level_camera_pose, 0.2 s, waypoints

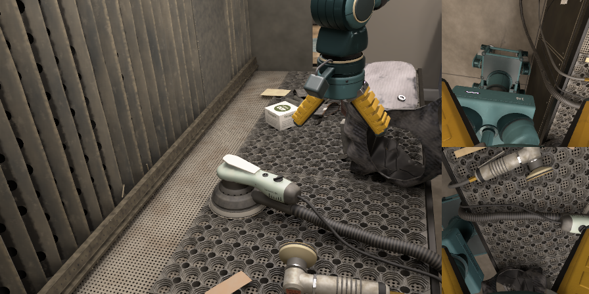R 157 329 631, 0 100 0, -89 0 46, 87. L 487 273 324, 0 100 0, -94 0 35, 87. Camera 659, -5 48 88, 99 11 0
R539582408500600500411500546087 L622568331500600500406500535087

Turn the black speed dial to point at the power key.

R535584419500600500418500557087
